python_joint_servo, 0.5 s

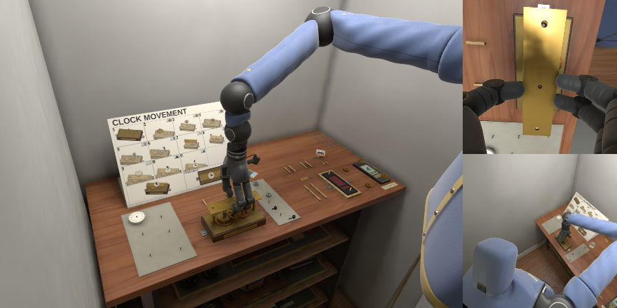R joints 91 28 -111 110 -71 -6 23, 669 -78 962, 0 0 -100, -85 53 0, 39, tips 0 -32 160, 15 30 161, -15 30 160. Torso joints 863. Base. Camera 293 613 1630, 42 -74 -53, -86 -52 4
arm.servo_j([1.595, 0.485, -1.934, 1.914, -1.238, -0.103, 0.400])
arm.gripper.move(0.039)
arm.move_thumb(0.000, -0.032, 0.160)
arm.move_index(0.015, 0.030, 0.161)
arm.move_middle(-0.015, 0.030, 0.160)
torso.move(0.863)
base.move(0.000, 0.000, 0.000)

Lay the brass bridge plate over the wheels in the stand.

arm.servo_j([1.590, 0.480, -1.948, 1.907, -1.222, -0.111, 0.396])
arm.gripper.move(0.024)
arm.move_thumb(0.000, -0.018, 0.153)
arm.move_index(0.015, 0.018, 0.156)
arm.move_middle(-0.015, 0.018, 0.156)
torso.move(0.862)
